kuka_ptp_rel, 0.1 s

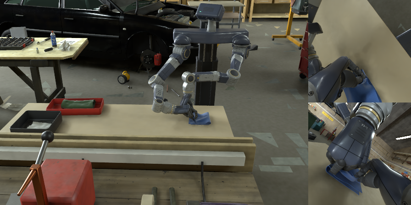R joints 40 57 -66 45 126 -87 -98, 543 -147 849, -1 62 -79, 0 79 62, 0, tips 12 51 123, 26 50 126, 6 64 124, -11 43 56, -22 42 51. L joints -24 73 -68 49 56 -92 -15, 451 -145 849, 3 60 -80, -17 79 59, 0, tips 11 -42 124, 24 -43 123, 8 -51 128, -10 -43 56, -22 -42 51. Torso joints 526. Base. Camera 2217 -292 1744, -90 -5 -43, -5 100 -1

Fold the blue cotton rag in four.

R: PTP_REL {A1 -0.15, A2 0.12, A3 0.09, A4 -0.41, A5 0.05, A6 -0.18, A7 -0.17}
R: SET_thumb({thumb_x -0.7, thumb_y -2.0, thumb_z 2.3})
R: SET_index({index_x 1.4, index_y 3.4, index_z 1.5})
L: PTP_REL {A1 0.06, A2 -0.10, A3 -0.03, A4 0.10, A5 -0.05, A6 0.04, A7 0.04}
L: SET_thumb({thumb_x 0.1, thumb_y 3.2, thumb_z 1.7})
L: SET_index({index_x 0.6, index_y -1.5, index_z 0.8})
L: SET_middle({middle_x 0.5, middle_y -2.5, middle_z 0.9})
